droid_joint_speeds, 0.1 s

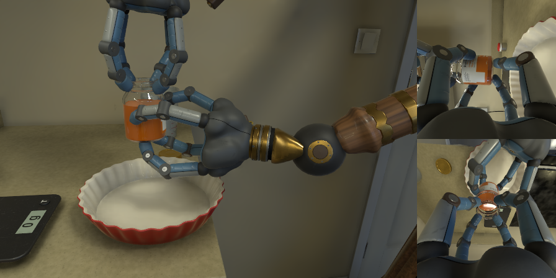R joints -4 29 -21 77 8 -98 -24, 743 -46 1142, 11 1 -99, 66 75 8, 47, tips 0 -31 178, 36 0 178, 0 35 179, -31 0 178. L joints -75 10 67 56 -30 31 62, 732 -36 1054, 92 -39 0, -28 -65 -71, 65, tips 0 33 175, 52 7 176, -6 -52 177, -29 1 174. Torso joints 757. Camera 701 475 1229, -13 -93 -35, -99 13 2

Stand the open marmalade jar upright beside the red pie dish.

[0.00, 0.00, 0.00, 0.00, 0.00, 0.00, 0.00, 0.84, 0.000, 0.000, 0.000, 0.000, 0.000, 0.000, 0.000, 0.000, 0.000, 0.000, 0.000, 0.000, -0.06, -0.02, 0.03, 0.02, 0.05, -0.02, -0.03, 0.67, 0.000, 0.018, 0.004, 0.050, 0.032, 0.000, -0.032, -0.060, 0.010, -0.021, 0.011, 0.000, 0.000]
